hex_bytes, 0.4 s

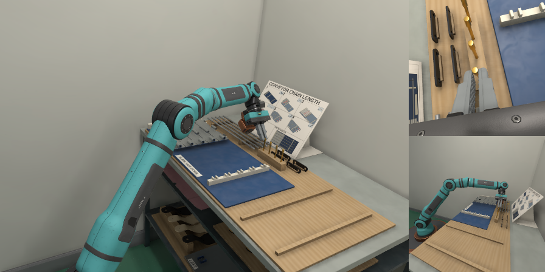R 311 601 1384, 32 77 -56, -86 -1 -51, 7. Camera 705, 3 40 91, 100 -7 0

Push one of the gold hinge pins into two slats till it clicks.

94E88C5DF7EB73680FFFE
